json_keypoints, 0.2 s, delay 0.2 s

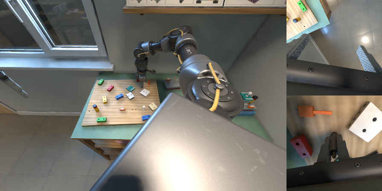R 487 -543 49, 1 0 -100, -71 70 0, 14. L 518 57 411, 0 0 -100, 0 100 0, 110. Base. Head -52 50. Camera 97 -61 660, 39 -50 -77, -79 -62 0
{"right": {"points": [486.4, -542.6, 169.4, 499.0, -554.3, 49.4, 475.0, -530.8, 49.3]}, "left": {"points": [517.7, 56.5, 531.0, 517.7, 121.5, 411.0, 517.7, -8.5, 410.9]}, "base": [0.0, 0.0, 0.000], "head": [-0.908, 0.878]}

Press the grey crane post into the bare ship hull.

{"right": {"points": [485.7, -543.4, 185.2, 496.0, -552.8, 65.2, 476.7, -533.9, 65.1]}, "left": {"points": [517.8, 56.7, 530.9, 517.7, 121.7, 410.9, 517.8, -8.3, 410.9]}}
